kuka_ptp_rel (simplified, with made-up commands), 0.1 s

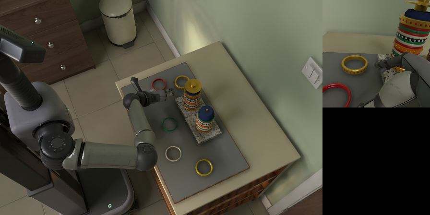R joints 72 27 74 107 7 69 -31, 514 75 876, 36 56 -74, 88 -47 8, 81, tips 12 -7 104, 20 86 105, 5 87 105, -8 34 55. Torso joints 802. Base. Camera 272 -633 2117, 15 45 -88, 92 -39 -5

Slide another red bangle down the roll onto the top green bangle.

PTP_REL {A1 -0.86, A2 -2.28, A3 -0.01, A4 -2.74, A5 -0.32, A6 -0.35, A7 0.27}
